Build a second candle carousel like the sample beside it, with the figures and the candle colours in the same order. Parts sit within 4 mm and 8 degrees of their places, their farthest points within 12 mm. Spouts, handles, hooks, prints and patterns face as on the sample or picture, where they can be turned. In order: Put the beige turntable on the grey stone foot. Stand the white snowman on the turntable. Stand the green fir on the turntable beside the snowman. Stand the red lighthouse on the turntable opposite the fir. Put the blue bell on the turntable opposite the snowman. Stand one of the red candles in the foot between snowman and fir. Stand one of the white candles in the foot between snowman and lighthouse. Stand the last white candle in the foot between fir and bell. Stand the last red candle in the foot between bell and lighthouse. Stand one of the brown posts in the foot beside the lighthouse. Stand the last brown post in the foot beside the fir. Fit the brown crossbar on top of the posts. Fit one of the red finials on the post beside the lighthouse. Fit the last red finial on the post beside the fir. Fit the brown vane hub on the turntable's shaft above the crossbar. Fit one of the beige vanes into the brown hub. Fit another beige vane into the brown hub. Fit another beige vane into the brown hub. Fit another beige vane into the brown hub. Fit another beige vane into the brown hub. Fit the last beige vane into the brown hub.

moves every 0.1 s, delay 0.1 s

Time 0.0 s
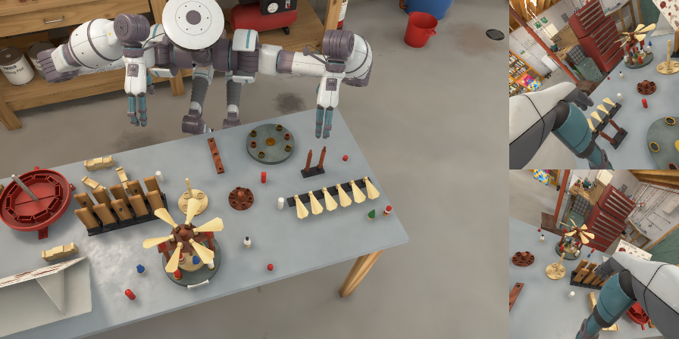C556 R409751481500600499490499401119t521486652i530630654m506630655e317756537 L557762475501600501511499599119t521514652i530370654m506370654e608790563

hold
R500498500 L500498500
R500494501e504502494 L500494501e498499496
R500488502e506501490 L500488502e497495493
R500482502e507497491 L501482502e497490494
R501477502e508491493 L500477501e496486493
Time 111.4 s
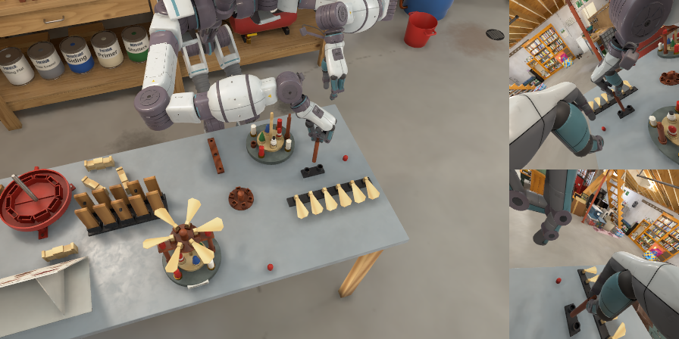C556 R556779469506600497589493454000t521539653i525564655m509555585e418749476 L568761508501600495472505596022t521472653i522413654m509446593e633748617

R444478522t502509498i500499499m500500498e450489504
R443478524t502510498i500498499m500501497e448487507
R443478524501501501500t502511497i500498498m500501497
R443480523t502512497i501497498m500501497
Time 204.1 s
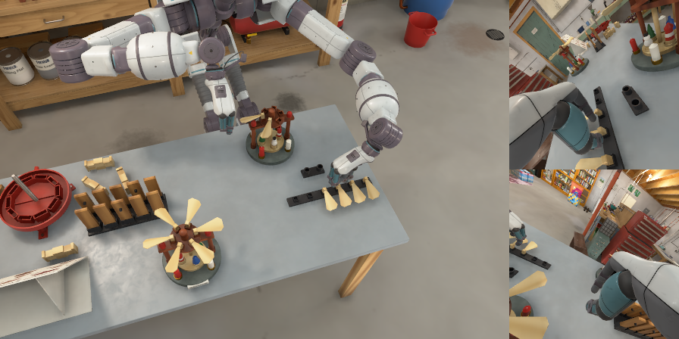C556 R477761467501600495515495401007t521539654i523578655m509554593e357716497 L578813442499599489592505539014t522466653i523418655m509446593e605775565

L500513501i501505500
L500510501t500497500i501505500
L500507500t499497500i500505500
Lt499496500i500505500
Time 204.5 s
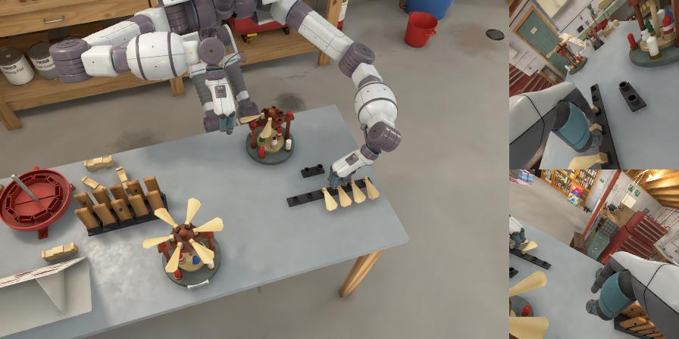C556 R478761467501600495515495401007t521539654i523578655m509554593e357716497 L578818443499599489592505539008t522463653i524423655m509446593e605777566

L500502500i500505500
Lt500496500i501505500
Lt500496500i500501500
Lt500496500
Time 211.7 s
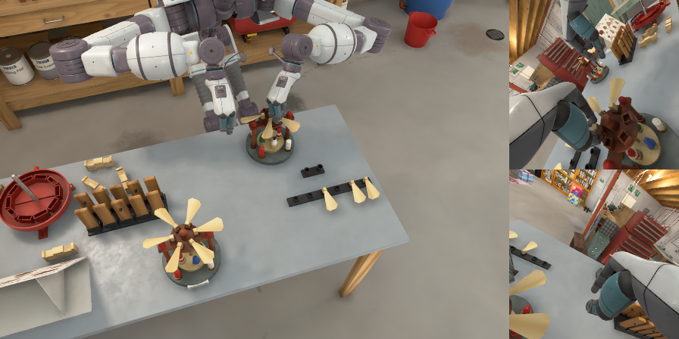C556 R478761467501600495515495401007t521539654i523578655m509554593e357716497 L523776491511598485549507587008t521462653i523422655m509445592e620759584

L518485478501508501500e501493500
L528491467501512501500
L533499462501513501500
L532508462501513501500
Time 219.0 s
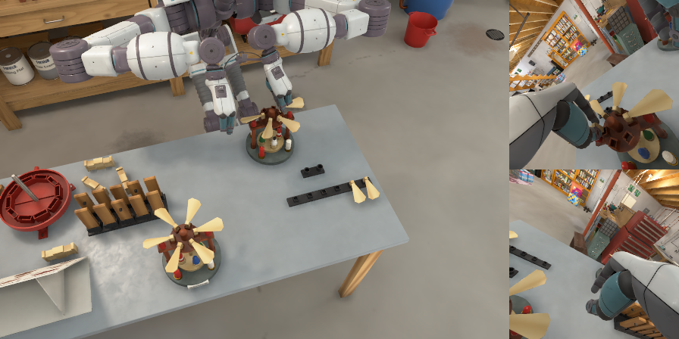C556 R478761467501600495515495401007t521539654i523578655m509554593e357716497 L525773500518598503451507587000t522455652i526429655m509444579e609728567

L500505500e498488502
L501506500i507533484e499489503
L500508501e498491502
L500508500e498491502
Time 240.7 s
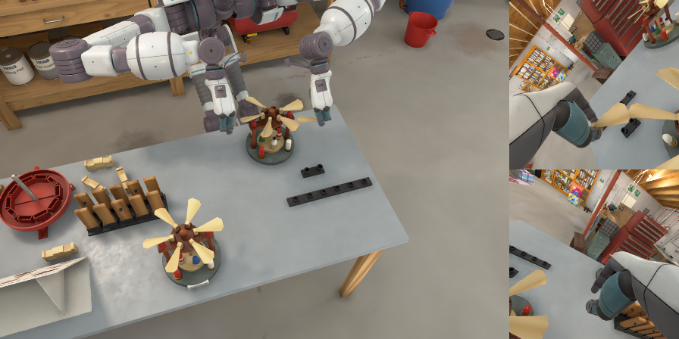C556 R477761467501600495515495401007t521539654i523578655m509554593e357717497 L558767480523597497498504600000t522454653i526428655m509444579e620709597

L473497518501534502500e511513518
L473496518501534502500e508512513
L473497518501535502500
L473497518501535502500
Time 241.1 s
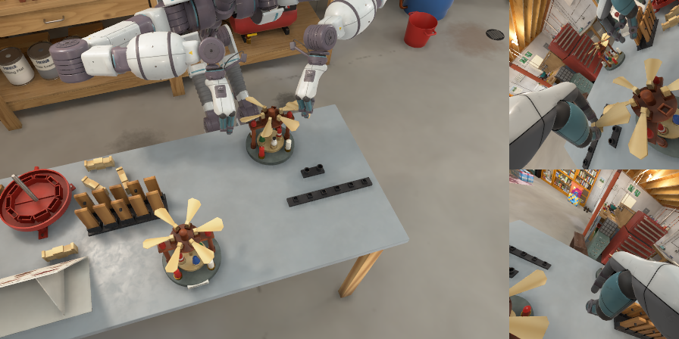C556 R478761467501600495515495401007t521539654i523578655m509554593e357716497 L546766488518598488544503590000t522454653i526428655m509444579e624713604

L473498517501535502500
L474498517501534502500e502516493
L474498516502534502500e500514488
L473497516502534501500e497515480
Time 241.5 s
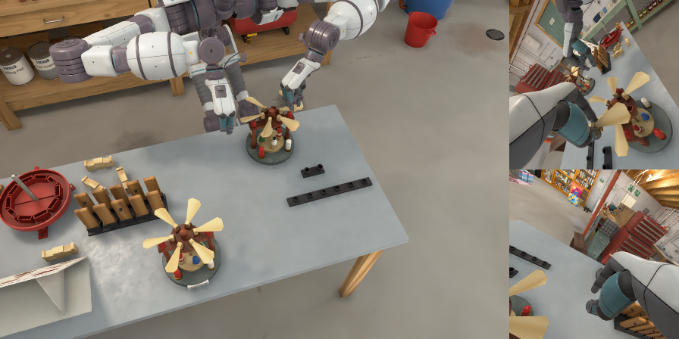C556 R478761467501600495515495401007t521539654i523578655m509554593e357716497 L535765496510598482581503559000t522454653i526428655m509444579e626719604

L474500515502533501500e496516477
L476502513501530501500e495514477
L480508511502525501500
L484513509502520501500t505480493
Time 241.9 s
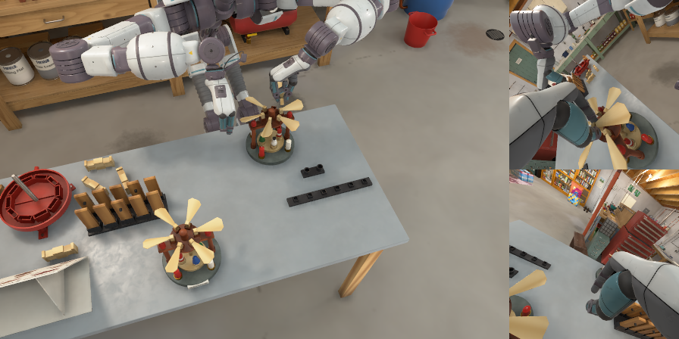C556 R477761467501600495515495401007t521539654i523578655m509554593e357716497 L524765502501598480598503517000t522454653i526428655m509444579e625725597

L488516507502515501500
L492514504501511501500
L496509502
L498504501501502500500
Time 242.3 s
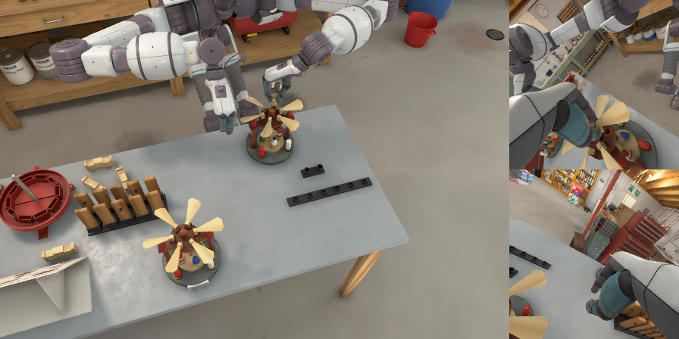C556 R478761467501600495515495401007t521539654i523578655m509554593e357716497 L518770506495598482600504494000t523454653i526428655m509444579e623730591

hold
L500500500
hold
hold
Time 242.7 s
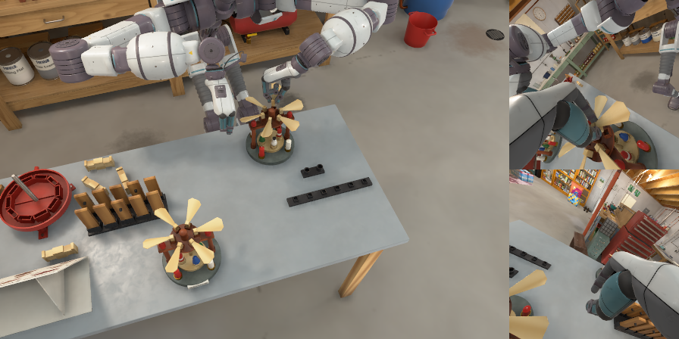C556 R477761467501600495515495401007t521539654i523578655m509554593e357716497 L518771506495598483600504492000t523454653i526428655m509444579e623731590

hold
L502503500497501500500t505476491i503525489
L503506501494502501500t506469487i505533485e505505510
L503507501495502501500t506468486i505534484e504504509
L502506501t506467486
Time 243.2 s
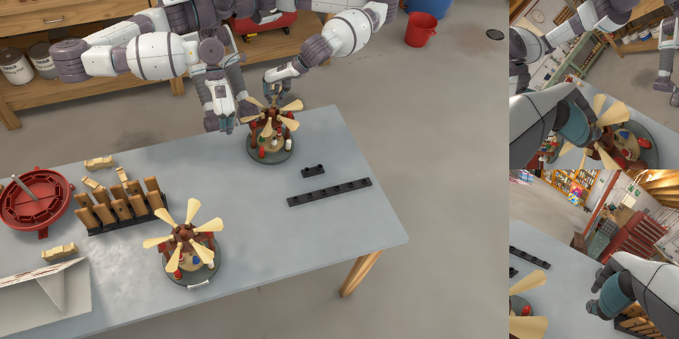C556 R477761467501600495515495401007t521539654i523578655m509554593e357716497 L518773506494597479599504490000t523454653i525429655m509444579e624732592

L500506500
L500507499
L500508499
L500509500
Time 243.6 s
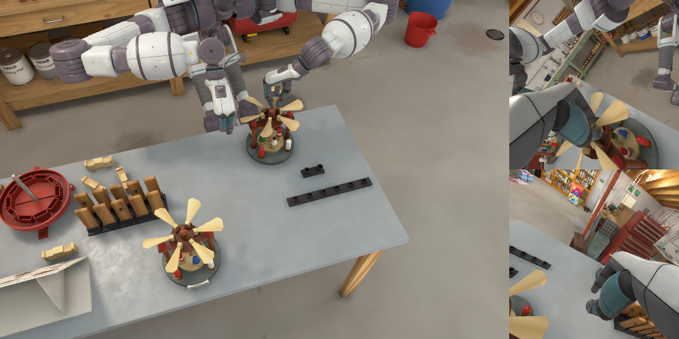C556 R477761467501600495515495401007t521539654i523578655m509554593e357717497 L519775506494597478599504490000t523454653i524429655m509444579e624733593

L500511500
L500514499
L500517497t503466485
L500514496
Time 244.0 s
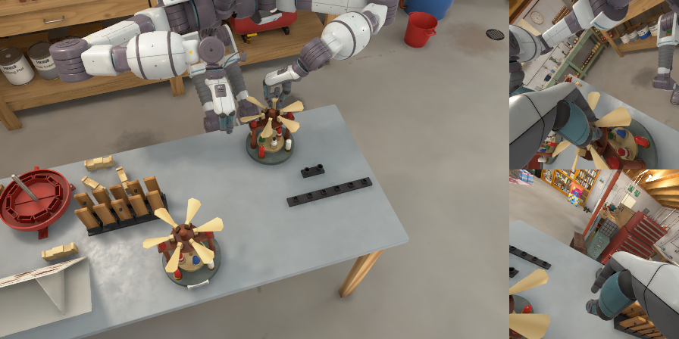C556 R477761468501600495515495401007t521539654i523578655m509554593e357717497 L519778507494597478599504490000t524455653i524429655m509444579e625735593

L500509498
L500508498
L501504497
L501501497e499496499
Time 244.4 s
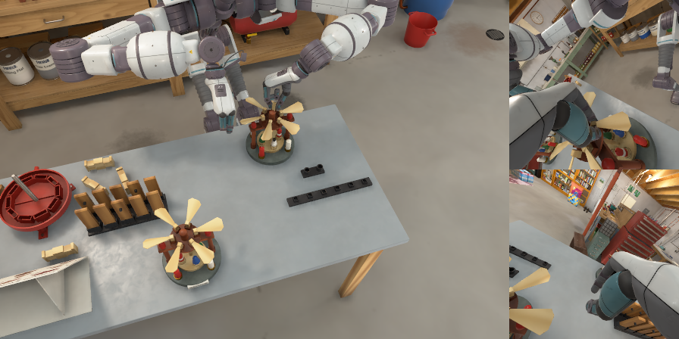C556 R477761468501600495515495401007t521539654i523578655m509554593e357717497 L519779507494597478599504490000t522454653i524429655m509444579e625736593

L500501498
L500501499
hold
hold
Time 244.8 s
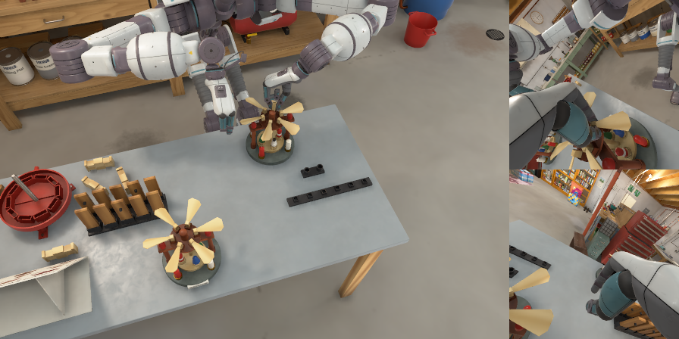C556 R477761467501600495515495401007t521539654i523578655m509554593e357717497 L519779506494597478599504490000t522454653i524429655m509444579e625735593

hold
L500500499
L500498500
L501495502
L501493504
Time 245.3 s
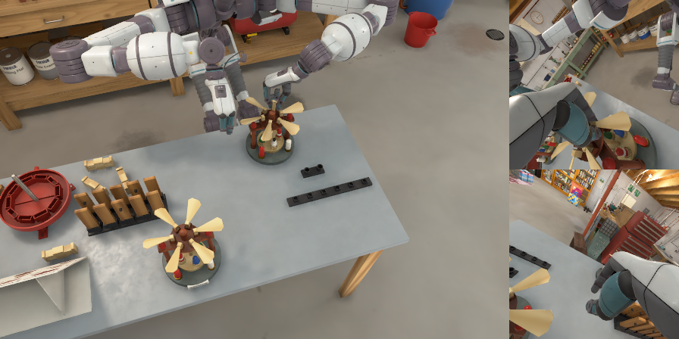C556 R477761467501600495515495401007t521539654i523578655m509554593e357717497 L519778506494597478599504490000t521454653i524429655m509444579e625735593

L501491505
L501489506
L501489506
L501491505
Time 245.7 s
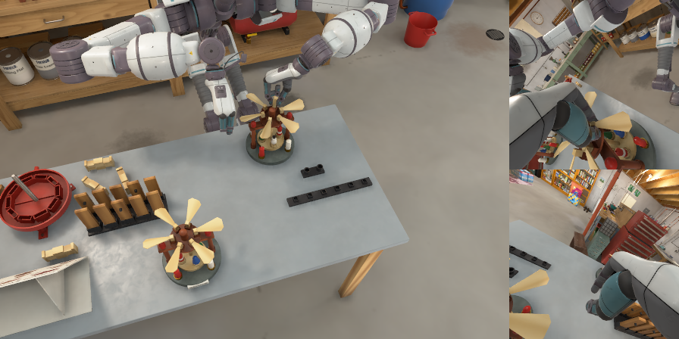C556 R477761467501600495515495401007t521539654i523578655m509554593e357717497 L519775508494597478599504490000t521454653i524429655m509444579e625734594

L501494504
L501495503
hold
hold
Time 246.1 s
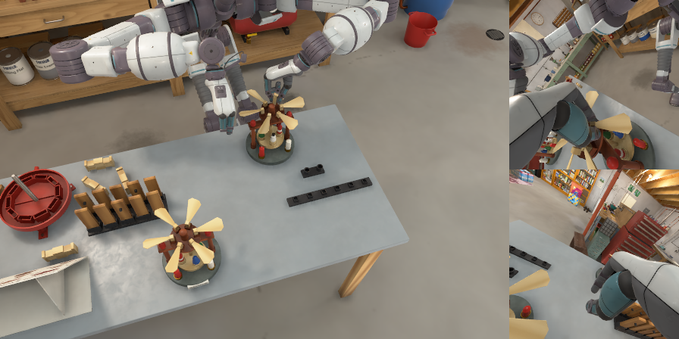C556 R477761467501600495515495401007t521539654i523578655m509554593e357717497 L520773509494597478599504490000t520454653i524429655m509444579e626733595

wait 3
L499500501499498500500
L498502502499496500500
L498504502498495499500t507466485e502497506
L498505502498495499500e502497506
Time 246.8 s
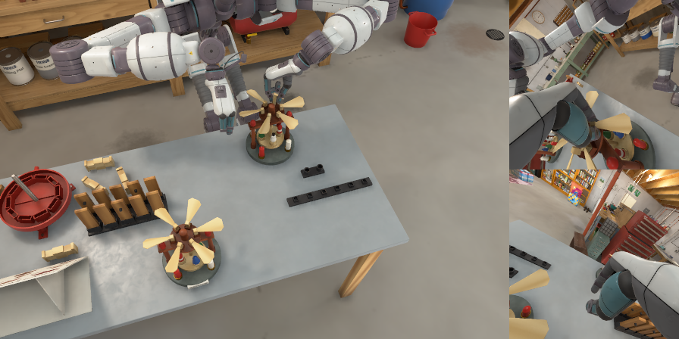C556 R478761467501600495515495401007t521539654i523578655m509554593e357717497 L519773510494597477600504492000t520454653i524429655m509444579e626733596

L498505502498496500500e502496507
L498505502499496500500
hold
hold
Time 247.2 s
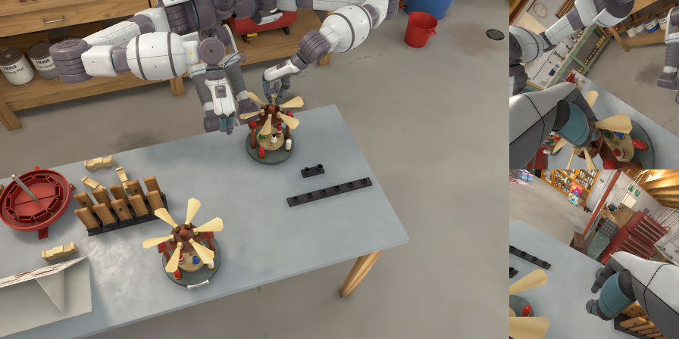C556 R477761467501600495515495401007t521539654i523578655m509554593e357717497 L518775510497597475600503498000t520454653i524429655m509444579e626732598

L500500500
hold
hold
hold
L500501501
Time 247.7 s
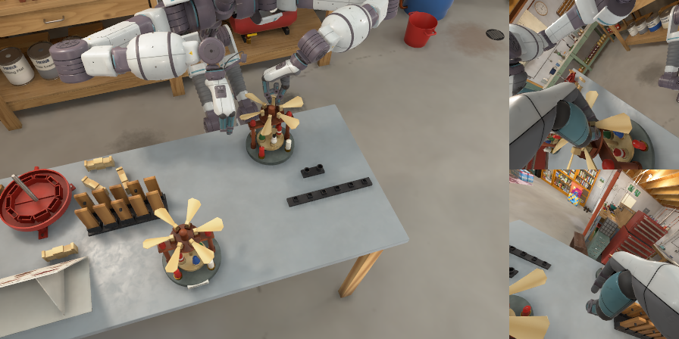C556 R478761467501600495515495401007t521539654i523578655m509554593e357716497 L518776510497597475600503499000t520454653i524429655m509444579e626731598

L501503501
L501505500
L500505500
hold
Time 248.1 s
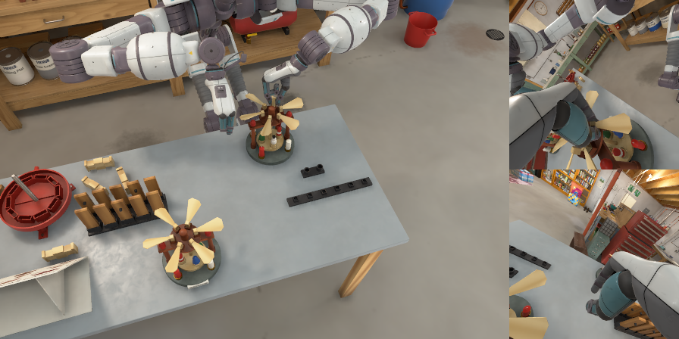C556 R477761467501600495515495401007t521539654i523578655m509554593e357716497 L519777510497597475600503499000t520454653i524429655m509444579e627732599

L500502501t508466485i506532484
hold
hold
L500499500
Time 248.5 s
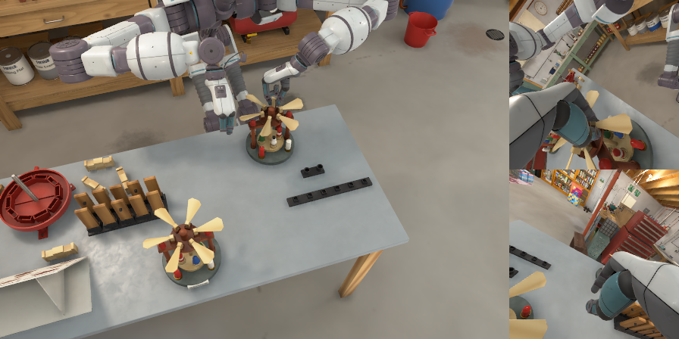C556 R477761467501600495515495401007t521539654i523578655m509554593e357716497 L518778510497597475600503499000t521454653i525429655m509444579e627733599

hold
hold
hold
L500501499500499500500
L500502498500498500500
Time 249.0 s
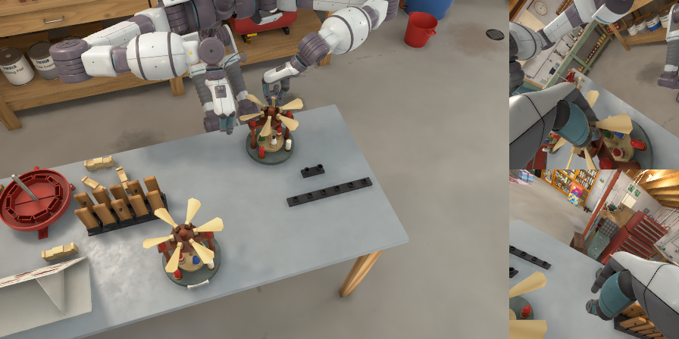C556 R477761467501600495515495401007t521539654i523578655m509554593e357716497 L518778510497597475600503499000t521454653i525429655m509444579e627733598

L500502498
L500501498500498500500
L500500498502499499500
L500500498505499499500
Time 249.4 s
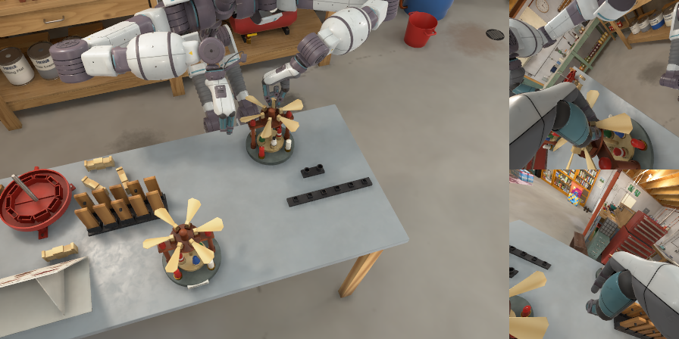C556 R478761467501600495515495401007t521539654i523578655m509554593e357716497 L518779509498597475600503502000t521454653i526429655m509444579e627733598

L499499497509500498500
L499499497511500498500
L499499497512500497500t508466485
L499499497512499497500e490490481
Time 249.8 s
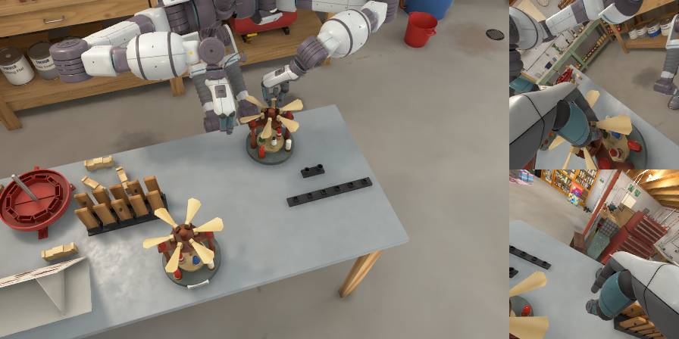C556 R477761467501600495515495401007t521539654i523578655m509554593e357716497 L518778509500599487600500502000t521454653i526429655m509444579e624731593

L499499497513499497500
L499499497512499497500
L499499497510500498500
L499500498508500498500
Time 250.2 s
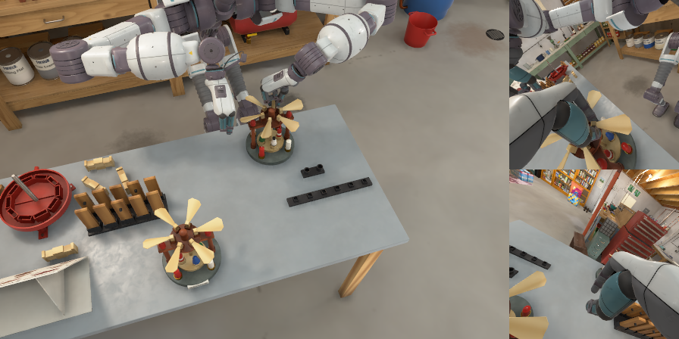C556 R477761467501600495515495401007t521539654i523578655m509554593e357717497 L518778508504600503600496503000t522454653i526429655m509444579e620728585

L500500499505500499500
hold
hold
hold
Lt509465485i505532485
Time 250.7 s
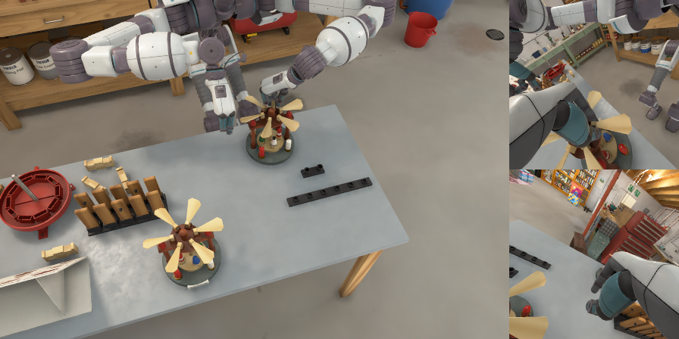C556 R478761467501600495515495401007t521539654i523578655m509554593e357717497 L518778508505599509600494503000t522454653i526429655m509444579e618728582

hold
hold
L500500500
L501498501
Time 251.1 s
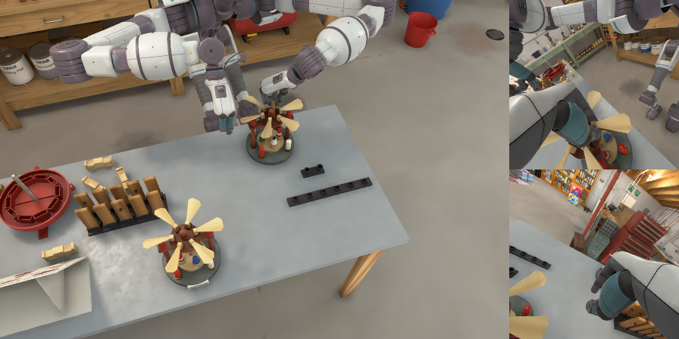C556 R477761467501600495515495401007t521539654i523578655m509554593e357717497 L518778508505599509600494503000t522454653i525429655m509444579e618728582

L501497501
L501496501
L500496501
hold
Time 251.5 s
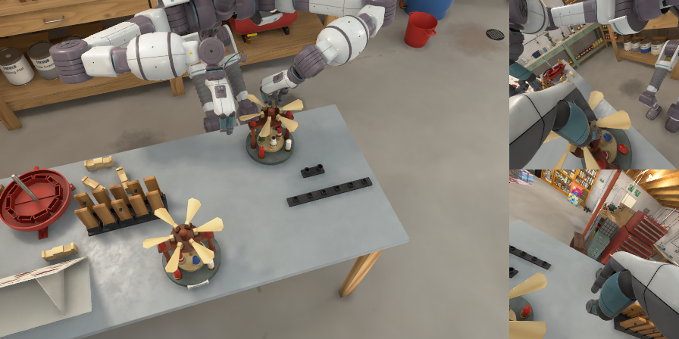C556 R478761467501600495515495401007t521539654i523578655m509554593e357717497 L518777509505599509600494503000t523454653i524429655m509444579e618728582

hold
hold
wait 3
L500500500502500500500
L501501499504501501500t507467484e497499495
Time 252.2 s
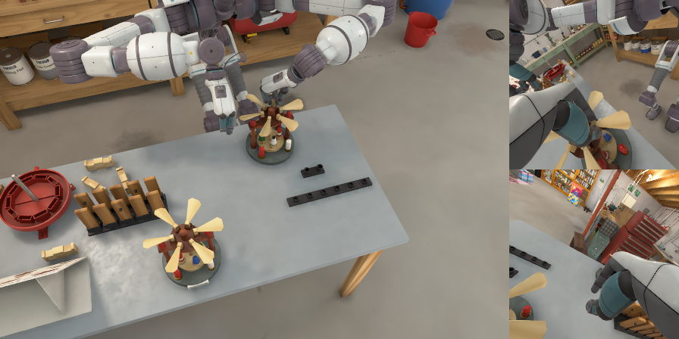C556 R477761467501600495515495401007t521539654i523578655m509554593e357717497 L518776509505599510600494503000t523454653i524429655m509444579e618728582

L501502498506503502500
L501501498507503502500
L501502497507503502500
L501501497507503502500
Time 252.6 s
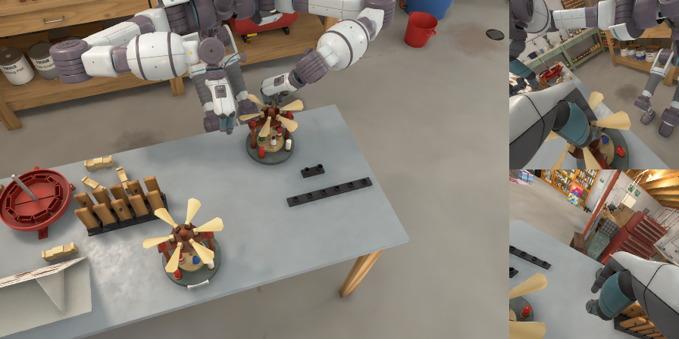C556 R478761467501600495515495401007t521539654i523578655m509554593e357717497 L519777508503598518600497499000t523454653i524429655m509444579e617728579

L501501498507503501500
L500501498505503501500
hold
L501501500501500500500
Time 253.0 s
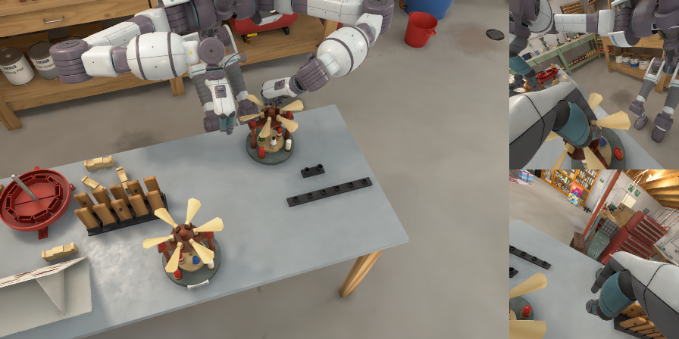C556 R477761467501600495515495401007t521539654i523578655m509554593e357717497 L519777508502597525600499494000t523454653i524429655m509444579e615731575

L501501500t505467485
hold
hold
L500501500504504500500
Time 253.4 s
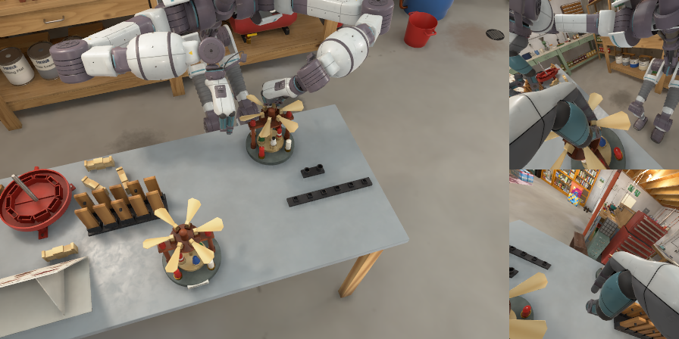C556 R477761467501600495515495401007t521539654i523578655m509554593e357717497 L519777508502597526600499495000t523454653i524428655m509444579e615731574

L499501500508507501500
L499502498511505500500e488501482
L499502497511502498500
L500502498509500498500
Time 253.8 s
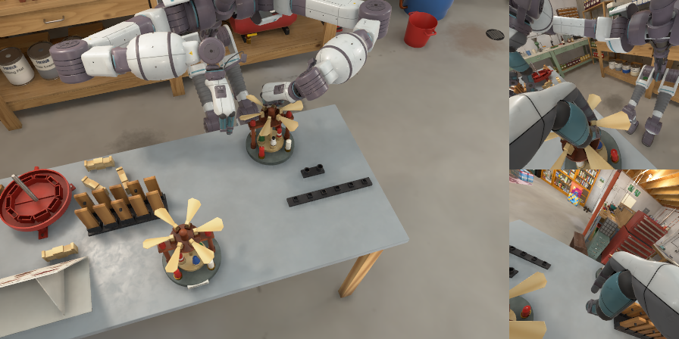C556 R477761467501600495515495401007t521539654i523578655m509554593e357717497 L519777507504593536599500489000t523454653i524428655m509444579e612732570

L499503499507500498500
L500503499506500499500
L500504498505500499500
L500504499503500499500
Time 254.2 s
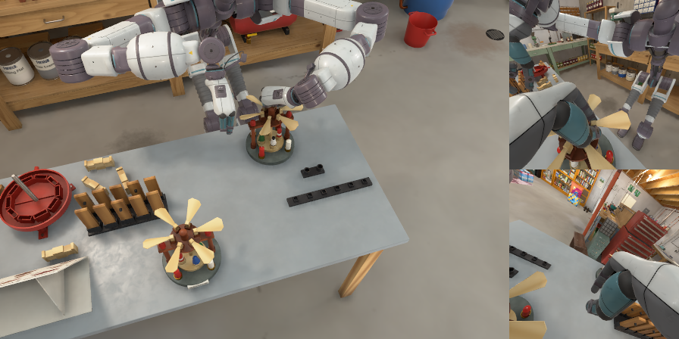C556 R477761467501600495515495401007t521539654i523578655m509554593e357716497 L519778507506589545599499489000t523454653i524428655m509444579e608732566

L500503499502500499500
hold
hold
hold
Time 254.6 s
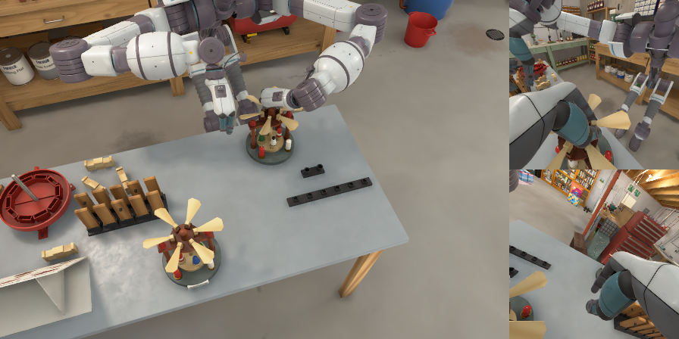C556 R477761467501600495515495401007t521539654i523578655m509554593e357716497 L518778507507588547599499488000t523454653i524428655m509444579e607733564

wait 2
L500503500
L500504500
L500505500t505468486i507533484
L500506499
L500506500
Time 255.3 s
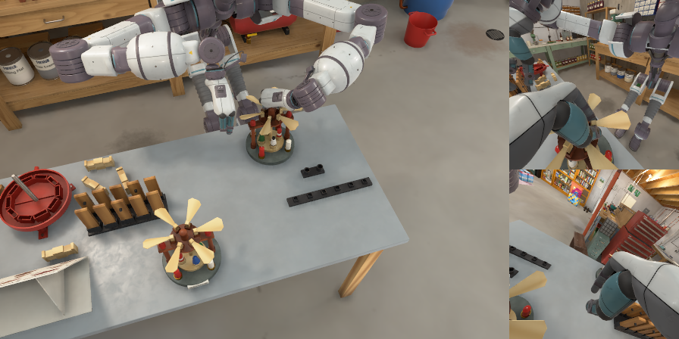C556 R477761467501600495515495401007t521539654i523578655m509554593e357716497 L518779507507588547599499488000t523454653i524429655m509444579e607733564

L501506500
hold
hold
L501504500
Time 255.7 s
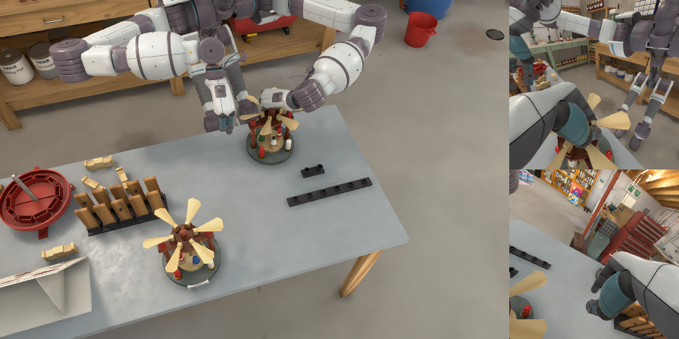C556 R477761467501600495515495401007t521539654i523578655m509554593e357716497 L518779507507588547599499488000t523454653i524429655m509444578e607733564

L501503499
hold
hold
L500503500
hold
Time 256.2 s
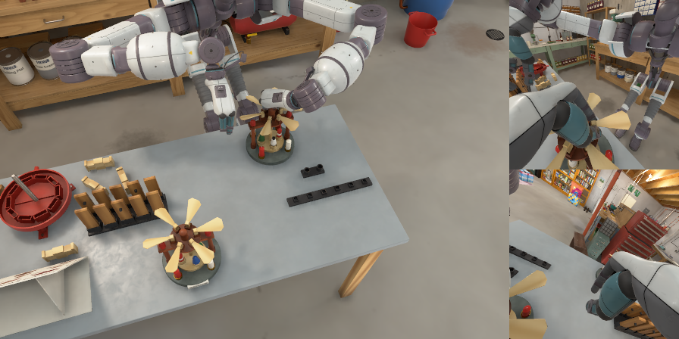C556 R477761467501600495515495401007t521539654i523578655m509554593e357717497 L518779507507588547599499488000t523454653i524429655m509444578e607733564

Lt504467486i507533484
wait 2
L501503501498499500500t502483494i503518493
L501502501495499501500t501500500i500500501e505496507
L501500502489500501500t500501500i500499500
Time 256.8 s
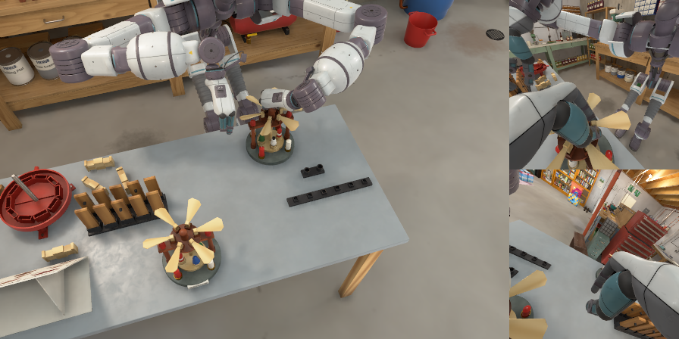C556 R477761467501600495515495401007t521539654i523578655m509554593e357716497 L518779507507588546599499489000t523454653i524429655m509444579e607733564

L501499503484500502500
L501496504481499503500t500501500i500500499
L501494504480499504500i500500499
L501493504479500503500t500504499i499496499m500500501e518496529
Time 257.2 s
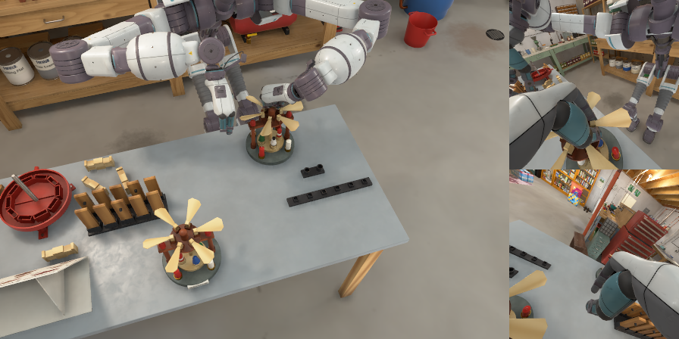C556 R477761467501600495515495401007t521539654i523578655m509554593e357717497 L518779507504596529599499489001t523457653i524426655m509444579e612732571

L500494504480500503500t499507499i499493499m500499504e517496529
L500495504480499503500t499507500i499493500m500502508
L500498504481499504500t499504501i500497501m500502510
L501498504482500503500t499501501i500501501m500501506
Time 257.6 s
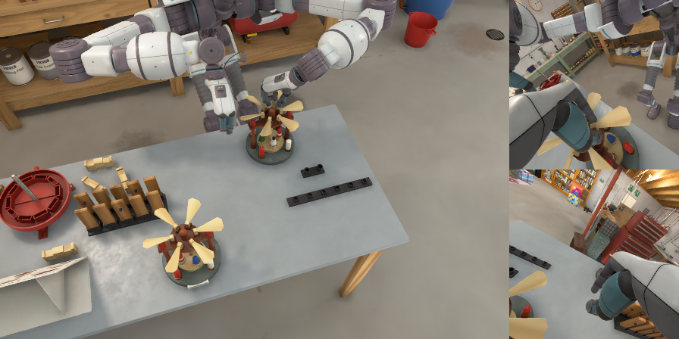C556 R477761467501600495515495401007t521539654i523578655m509554593e357716497 L518777507500600501599500490010t522462652i523420654m509444582e619731583

L501500503485500503500i500502500m500499504
L501500502491500502500m500500503
L500500501496500501500t500499500m500500503
hold
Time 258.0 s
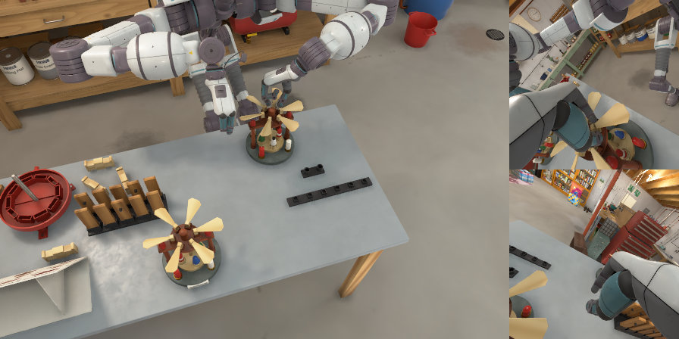C556 R478761467501600495515495401007t521539654i523578655m509554593e357717497 L518777508496598480599502489010t521464653i523421655m509445590e624734592

Lm500500502
hold
hold
L500501499t500496500i501503500
L499501498t500494500i501505500
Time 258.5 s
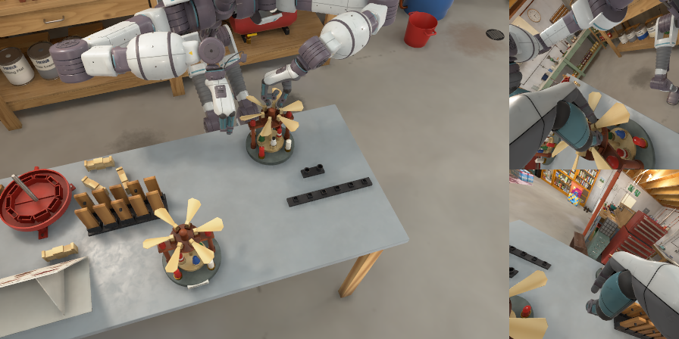C556 R478761467501600495515495401007t521539654i523578655m509554593e357716497 L518777508496598479599502489009t522463653i523421655m509446593e624734592

hold
L500500499t500495500i500505500
Lt500495500i500505500
Lt500495500i500503500
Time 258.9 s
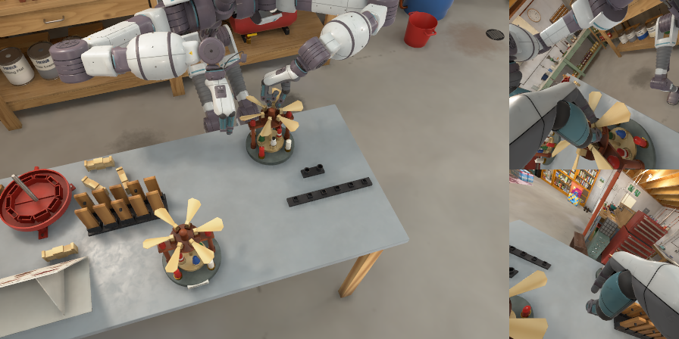C556 R477761467501600495515495401007t521539654i523578655m509554593e357716497 L518777507496598479599502489000t522457654i524426655m509445593e624734591

Lt500496498i501504498
Lt501488495i502512495m500500497
Lt502481492i504520492m500501496
Lt502480493i503520493
